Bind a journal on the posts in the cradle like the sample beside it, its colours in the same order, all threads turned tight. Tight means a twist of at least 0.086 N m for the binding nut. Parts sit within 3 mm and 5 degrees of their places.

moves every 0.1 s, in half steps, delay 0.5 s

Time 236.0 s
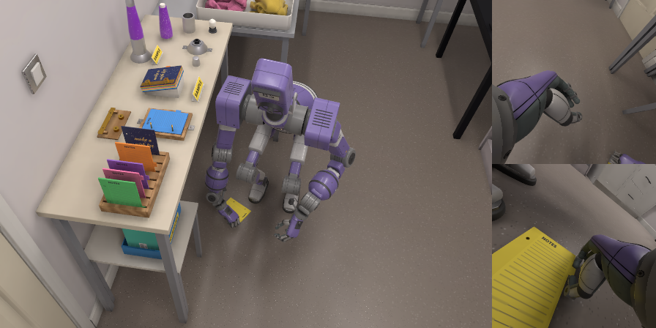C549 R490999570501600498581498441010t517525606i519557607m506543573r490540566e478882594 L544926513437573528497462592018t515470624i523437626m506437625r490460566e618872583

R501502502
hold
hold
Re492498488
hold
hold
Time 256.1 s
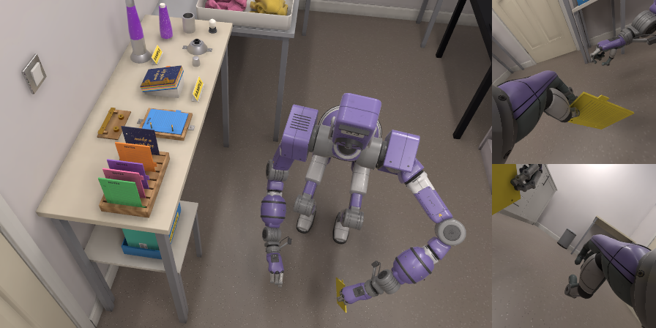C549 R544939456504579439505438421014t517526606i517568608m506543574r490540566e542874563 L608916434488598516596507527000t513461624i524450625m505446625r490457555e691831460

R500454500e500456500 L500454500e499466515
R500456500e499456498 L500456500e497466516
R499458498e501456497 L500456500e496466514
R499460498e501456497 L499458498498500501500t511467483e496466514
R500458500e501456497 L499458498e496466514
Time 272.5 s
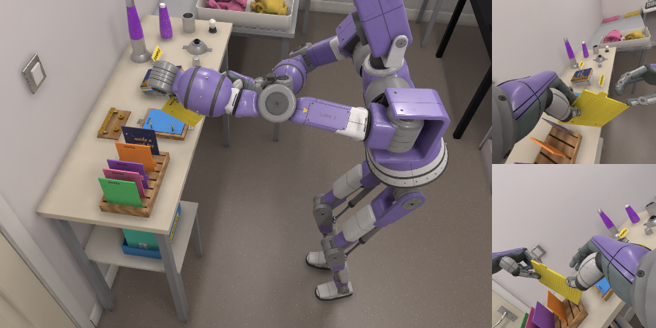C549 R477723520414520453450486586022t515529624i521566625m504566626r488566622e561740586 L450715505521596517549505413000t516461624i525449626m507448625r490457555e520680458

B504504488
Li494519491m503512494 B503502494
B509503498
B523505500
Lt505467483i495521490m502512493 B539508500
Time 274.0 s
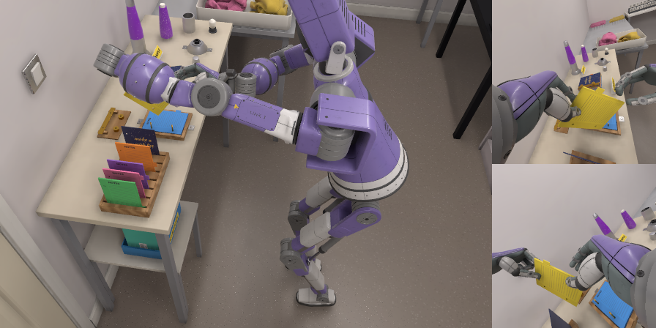C549 R449724530408520465462486592022t515529624i521566625m504566626r488566622e541740583 L420716519523596514537505407000t516461624i523447626m501449625r490457555e484680462

Lt502467483i495522489
hold
hold
hold
R490502497
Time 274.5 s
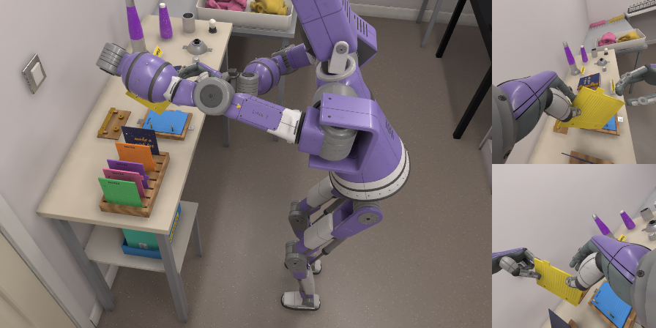C549 R450724530408520465463486592022t515529624i521566625m504566626r488566622e542740583 L422715519523596514537505407000t516461624i523447626m502449625r490457555e485680462

R484502495497498499500
R471504491494496496500 Lt501467483m503514492
R465504491492496496500t500503500i500497500m500496500r500497500
R467504490494498496500t500505500i500495500m500494500r500495500
R477504493497498497500i500495500m500494500r500494500
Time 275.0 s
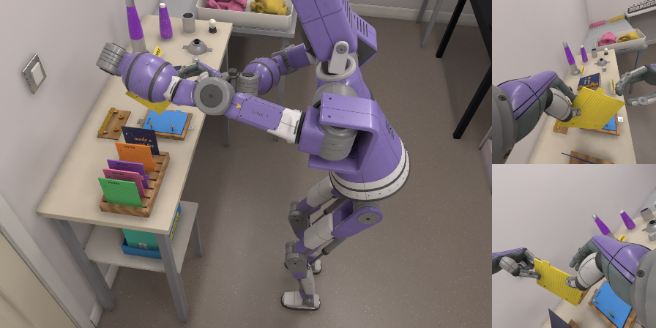C549 R450724530408520465462486592022t515529624i521566625m504566626r488566622e542740583 L422715519523596514537505407000t516461624i523447626m502449625r490457555e484680462

R488500496t500504500i500494500m500494500r500494500
Rt500504500i500494500m500494500r500494500
Rt500504500i500494500m500494500r500494500
Rt500504500i500494500m500494500r500494500 Lt500467483m501514492
Rt500505500i500494500
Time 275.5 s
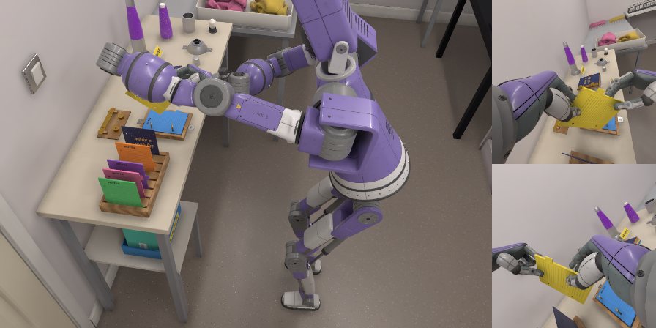C549 R442725527410521462460492591013t515533624i521561626m504560626r488561622e537741580 L422715519523596514537505407000t516461624i523447626m504448625r490457555e484680462

Rt501512496i500493497m500497498r500495499 Lm500512493
Rt503525489i499487493m501494496 Lt500467483m499510495
Rt505534482i498482490m501491494 Lm500512493
Rt504532483r501495498 Lm501514492
Rt504533483i497480491m501490495 Lm497509495
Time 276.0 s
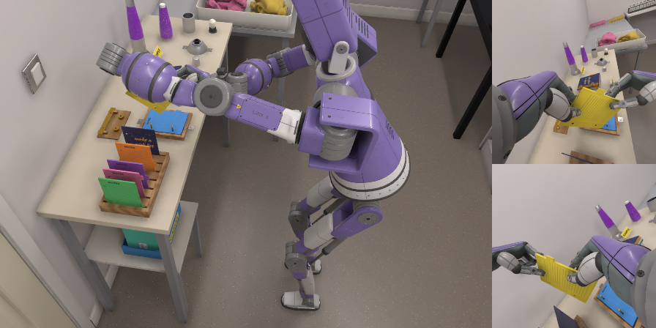C549 R442725527410521462459492591002t515536625i521554626m504552626r488552622e537741579 L422715519523596514537505407000t515461624i523448626m507448625r490457555e484680462

hold
Lt502467483m500514492
Lt500483493i498511495m500507496
Lt499500500i500501500m499500500
Lt500501500i500499500m498499500
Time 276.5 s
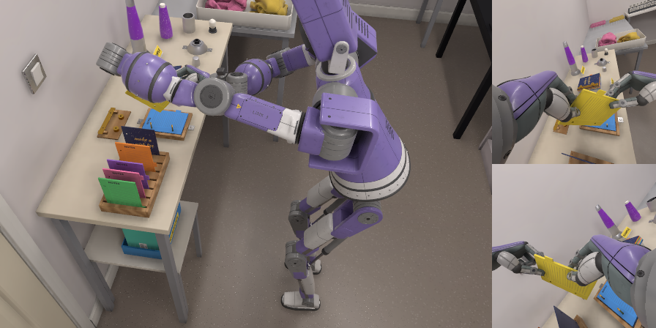C549 R442725527410521462459492591000t516539624i524553625m505551625r488550622e537741579 L422715519523596514537505407000t514461624i523448626m505447626r490457555e484680462

Lt500501500i499499500m499498500
Lt500501500i499498500m499498500
Lt499502500i499498500m499497500
Lt500505500i500493499m500494500r500501504
Lt501503500i501494499m501495500r500501505
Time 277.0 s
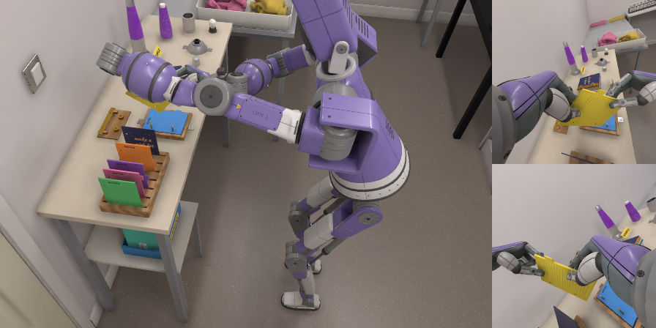C549 R442725527410521462459492591000t517538624i523553626m506551625r488549622e537741579 L422715519523596514537505407002t514463624i524446626m505446626r490457555e484680462

Li501496500m502497500r500501505
Lr500501505
Lr500501505
Lr500501504
Rt502533483i496480490r501495497 L498496501499500503500e499510490
L497492499498500507500e490530472
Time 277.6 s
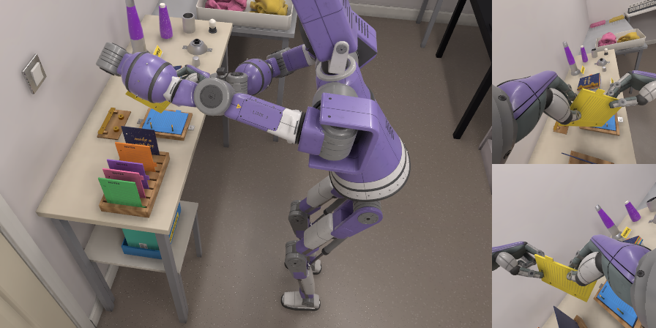C549 R442725527410521462459492591000t517538624i523553626m506551625r488549621e537741579 L422715519523596514537505407013t514467624i523439625m505440626r490458560e484680462

L497486497497498516500e483546451
Rm499492496r500497498 L497476497496498525500e485544444
R501504502497500499500 L497468497496498531500
R501510508492500496500e503496508 L497468497495498534500
R500514517486498490500 L497472486495500535500
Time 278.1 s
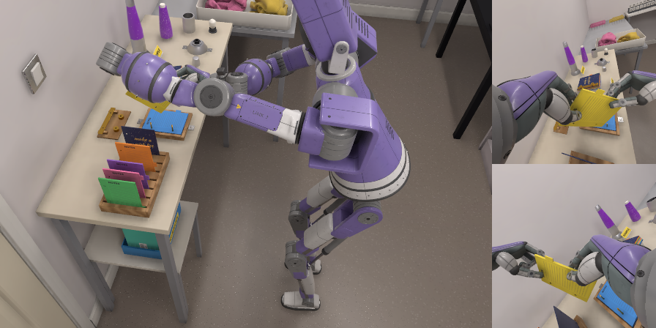C549 R442725527410521462459492591000t516538624i523553626m506551625r488548621e537741579 L421715519522597514537505407013t515468624i524439626m506440626r490460565e483683460

R496522527480498484500 L503484472496506533500
R496530533474496479500 L508502449496510531500
R495534535471496478500 L513514428496516531500
R495536535471496478500 L516524416498520530500
R496536537471498478500i496479489r501496498 L518526409498522530500
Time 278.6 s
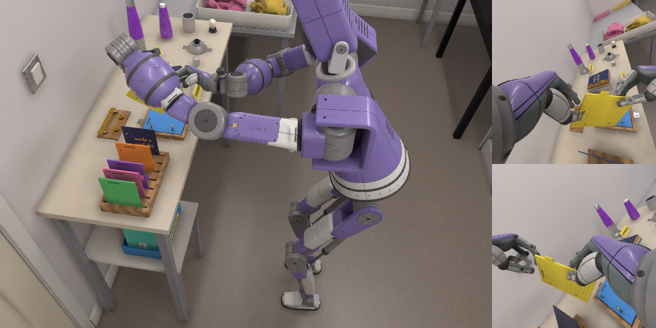C549 R442726529411522460459498591000t516538624i523553626m505551625r488549621e538740581 L419707517493599509536511407013t515468624i524439626m506440626r490460566e481691446

R496534537471498478500e523494518 L518530409497522528500
R496536537471496476500e522496516 L517532408497520528500
R495536535469496477500 L517538408497520528500
R495534535471496478500 L518540409497520528500
R495536535471496478500 L517546408497522528500
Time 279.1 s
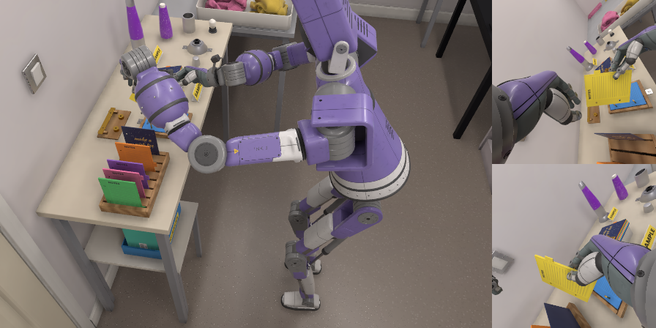C549 R441734537417527452458526587000t516538624i523553626m505551625r488549621e543737587 L421710501469595509521516404013t515468624i524439626m506440626r490460566e483704423

R496536531471496478500 L515550408497522528500e566526414
R496536525471496476500 L514552411496520527500
R493536522469496477500 L513554409496520527500
R493536515469496479500 L512552424496516525500
R493540515471496478500 L510558442496512520500
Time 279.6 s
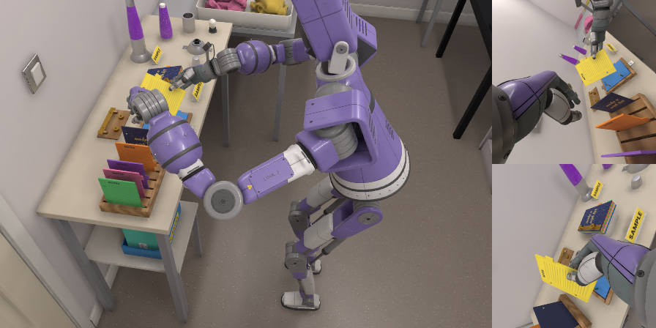C549 R440744546424529442464556575000t516538624i522553626m505551625r488549621e548734592 L425719477446583514499516401013t515468624i524439626m506440626r490460566e496716399

R493538515471496478500 L507562464498508511500
R492538513471496478500 L501562485499504504500
R493540511474498479500e485498493 L498556494
R496538508482498485500 L500540500
R498534505489498491500 L500524500
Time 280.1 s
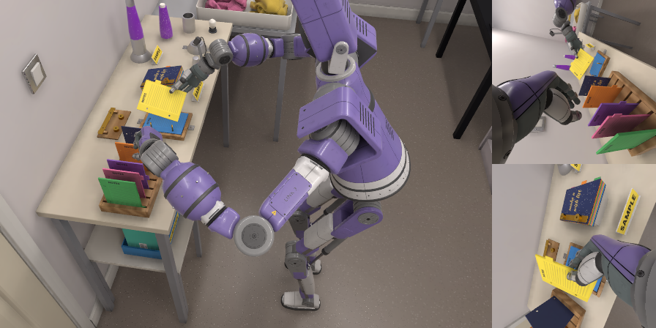C549 R439754551432526431475580555000t516538624i522553626m505551625r488549621e548732593 L428732455431569522479510403013t515468624i524439626m506440626r490460566e513721382

R501528502
R501516502
hold
hold
hold
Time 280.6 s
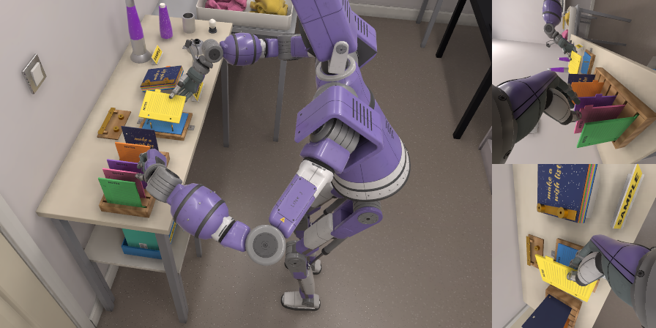C549 R437763554438522424489593536000t516538624i522553626m505551625r488549621e544733591 L428745452429566524476509403013t515468624i524439626m506440626r490460566e517725382

hold
R500504500496500499500 L497504503
R500510500493502498500 L491510505
R500514500490502497500 L484516508
R500512500491500499500 L477520508t500497500i500504500m500504500
R502512499496500499500 L479518507t500495500i500506500m500506500
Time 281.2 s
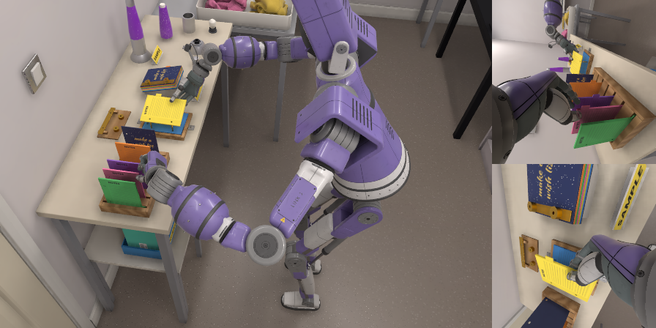C549 R437766554439521424489593534000t516538624i522553626m505551625r488549621e544734591 L428746452429566524476509403013t515468624i524439626m506440626r490460566e517725382

R502512499502500499500 L487512505t500495500i500507499m500506499
R502512499504500499500 L494506502t500495500i500507499m500506499
R499512498506500498500 Lt500495500i500505500m500505500
R499512498506500498500t502533483i497478489m499493497 Lt502488496i499505498m500505497r500500499
R500512500 Lt503475489i497510495m499510494r500500497
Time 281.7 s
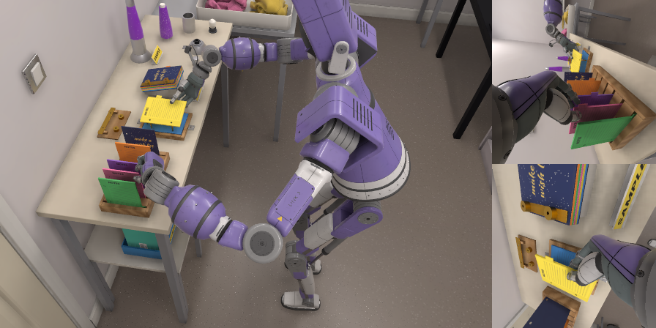C549 R437769554439517423491595529000t516538624i522553626m505551625r488549621e545735589 L425750454429567524476509403010t515466624i524441626m506442626r490460566e514728386

R500506500503500501500 Lt505466481i496515491m498515490
R500502500 Lt505468483i496516492r500500497
Lt505468483i495517492m498517490r500500497
L500502500500502500500
Lr500500497
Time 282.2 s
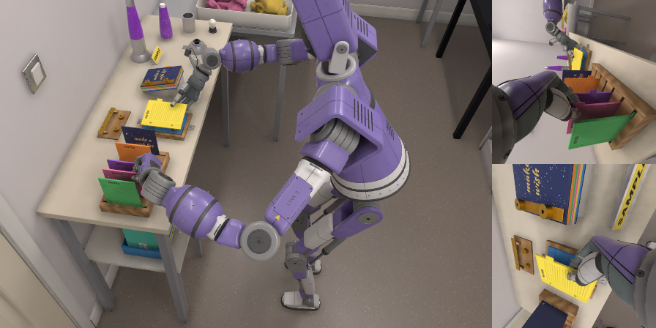C549 R437772554439521424492594532000t516539624i522553626m504551625r488549621e544736589 L424751454429566524476509403000t515462625i524447626m507447625r490460565e514728387

hold
R500500500501502497500t501526489i498483492m501495498r501498499 L500500500500500500500r500499497
R499498498508504493500t500509497i499494498m500498499r500499500 L500492500
R499496498514504491500t500499500i499501500m500501500r500501500 L500480500
R499496498517506488500i499502500m500501500 L500458500i491517492r500499499
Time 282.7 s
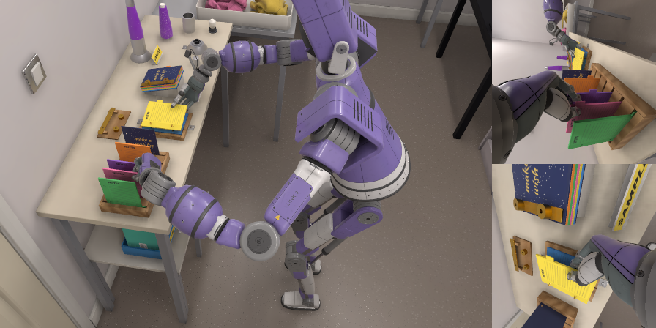C549 R437773554439521424492594533000t516539624i521553626m504551625r488549621e544736589 L423751454429566525475509404000t515461624i528448625m505447625r490460560e514728387

R499496498517506488500t500499500i500502500m500502500r500502500 L500438500
R503496501512504492500t500498500i500502500m500502500r500503500 L502414499
R507498508507502496500t500495499i500506499m500507499r500508500 L506396498
R514500516t499495500i499505499m500507500r500509500 L508382499
R519500523503500497500t499498500 L508372504e472446497
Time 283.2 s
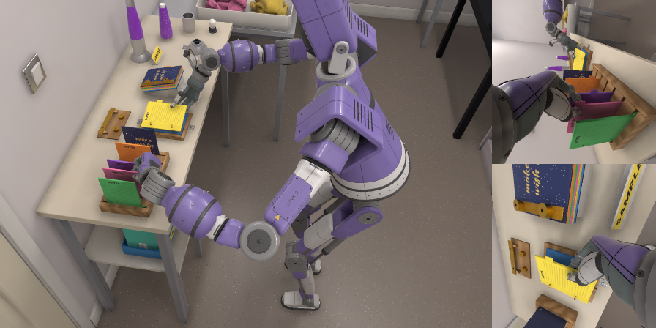C549 R437773554438529427497592539002t516537624i522555626m504552626r488550621e542734589 L424748454429567524475509404000t516461624i528448625m505447625r490459557e513727387

R522496526503502497500r500504501 L507386521501498496500e465448508
R524490528503502497500 L508402542501492491500i494519491m500516491r500499499
R529476524503500497500i500499500 L510438577501488485500
R532456519504500501500t500497500i500502500m500503499r500503500 L508458605501482478500
R534446512506500504500t500496500i500504500m500505499r499505500 L509476624502478474500
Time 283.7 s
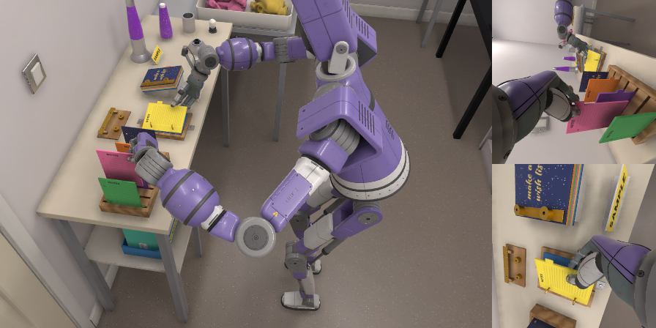C549 R439773556438539432504588547013t516532624i521561625m504560625r488559621e542732590 L425723454429566524475509404000t515461624i525447625m505447625r490458556e508716385

R534442501511500509500 L507480633504478473500
R530448490518498515500r500502500e530472526 L508484635504478473500
R527456480524498521500 L508486628504476473500
R526462476525498523500 L507494614502476474500
R524464473527498524500 L504504598503476472500
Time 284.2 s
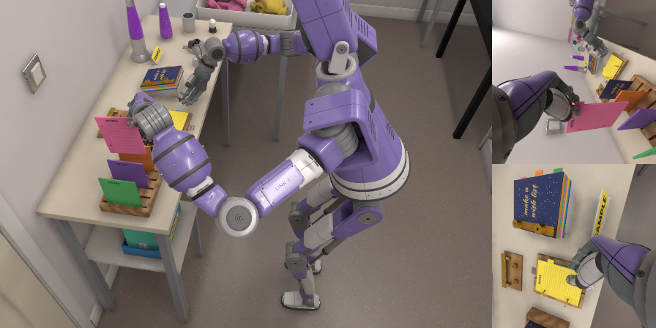C549 R447765562437542434505586551018t515530624i521563625m504563625r488564622e549727597 L427703475438577516489512401000t514461624i525447625m505447625r490457555e494707398

R523464473527498524500 L500516580503476472500
R524462473528498526500 L498524568503476472500
R523464475528498526500 L497526558501476472500
R523464473527498524500e511526488 L497526552502478474500t506467483i494519490
R517464471527498524500e507542478 L497520539502484482500
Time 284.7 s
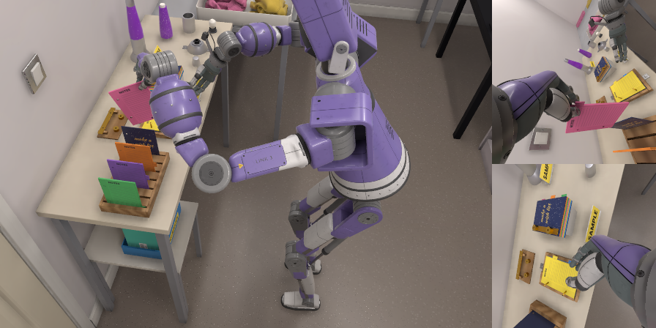C549 R454754559431543442491575565022t515529624i521565625m504566625r488566622e556723602 L429701504454589507511514402000t514461624i525447625m505447625r490457555e482700425

R512464468528498526500e502550470 L498512526502490489500
R499466466528498526500e491554461 L499506511
R489466462528500526500e479558452 L499502504501498497500
R481464458528500526500e469550452
R477464457527498524500
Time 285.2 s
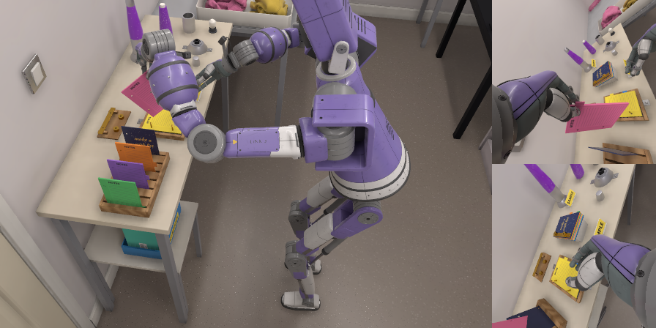C549 R460744552422540451475552582022t515529624i521565625m504566625r488566622e560728600 L429708520477597502535510407000t514461624i524448625m505447625r490457555e481697441

R475464458527498524500
R475466458528500526500
R478468459527500524500
R478470461525498523500
R484476472519498519500e476504485
